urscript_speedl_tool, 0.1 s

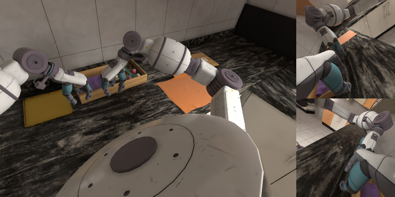R -126 546 604, 0 100 0, -84 0 -54, 22, tips 21 29 153, 22 87 155, 9 55 93. L -269 550 544, -1 100 2, -84 0 -54, 21, tips 21 -29 153, 22 -87 155, 8 -54 93. Base. Camera 662, 5 70 72, 100 -7 0

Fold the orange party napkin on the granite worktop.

speedl(in_tool([0.120, 0.026, 0.030, 0.00, 0.00, 0.00]), a=5) # right
rq_move(208) # right
set_thumb([0.000, 0.000, 0.000]) # right
set_index([0.000, 0.000, 0.000]) # right
set_middle([0.000, 0.000, 0.000]) # right
speedl(in_tool([0.159, 0.124, 0.025, 0.00, 0.01, -0.05]), a=5) # left
rq_move(211) # left
set_thumb([0.000, 0.000, 0.000]) # left
set_index([0.000, 0.000, 0.000]) # left
set_middle([0.000, 0.000, 0.000]) # left
set_base([0.000, 0.000, 0.00])
